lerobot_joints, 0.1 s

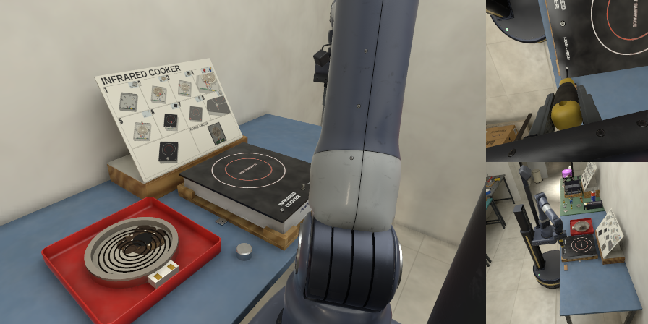R joints 64 24 73 0 84 19, 259 -402 236, 0 2 -100, 99 13 0, 31. Torso joints 461. Base. Camera -23 309 466, 56 -69 -45, -78 -63 0
{"j1.pos": 63.8, "j2.pos": 24.1, "j3.pos": 72.6, "j4.pos": 0.3, "j5.pos": 84.3, "j6.pos": 18.7, "grip.pos": 28, "t1.pos": 460.9, "forward.pos": 0.0, "left.pos": 0.0, "turn_left.pos": 0.0}

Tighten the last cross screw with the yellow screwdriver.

{"j1.pos": 63.1, "j2.pos": 22.4, "j3.pos": 71.6, "j4.pos": 0.0, "j5.pos": 87.1, "j6.pos": -1.5, "grip.pos": 20, "t1.pos": 460.9, "forward.pos": 0.0, "left.pos": 0.0, "turn_left.pos": 0.0}
